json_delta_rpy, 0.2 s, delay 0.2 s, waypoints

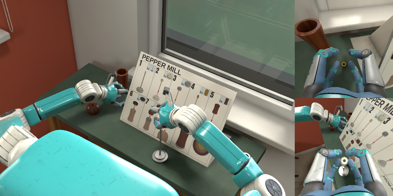R 457 71 217, 37 73 -57, 45 -68 -58, 25, tips 0 -16 121, 15 0 120, 0 22 122, -19 0 122. L 616 346 57, 80 -21 -56, 20 -79 58, 34, tips 0 24 123, 24 0 123, 0 -24 123, -24 0 123. Camera -353 -406 1121, 63 41 -66, 54 -84 0

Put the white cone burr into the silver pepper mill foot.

{"right": {"position": {"x": -5.1, "y": -6.8, "z": -2.9}, "rotation": {"roll": 0.1, "pitch": -0.1, "yaw": 0.0}, "grip": 0.08, "thumb": {"thumb_x": 0.0, "thumb_y": 0.4, "thumb_z": -0.6}, "index": {"index_x": 0.4, "index_y": 0.0, "index_z": -0.3}, "middle": {"middle_x": 0.0, "middle_y": -6.6, "middle_z": -2.2}, "ring": {"ring_x": 6.1, "ring_y": 0.0, "ring_z": -2.7}}, "left": {"position": {"x": -0.9, "y": 0.6, "z": 0.0}, "rotation": {"roll": 0.1, "pitch": 0.6, "yaw": -0.3}, "thumb": {"thumb_x": 0.0, "thumb_y": 0.2, "thumb_z": 0.1}, "index": {"index_x": -0.2, "index_y": 0.0, "index_z": -0.4}, "middle": {"middle_x": 0.0, "middle_y": 0.2, "middle_z": -0.4}, "ring": {"ring_x": 0.2, "ring_y": 0.0, "ring_z": -0.4}}}
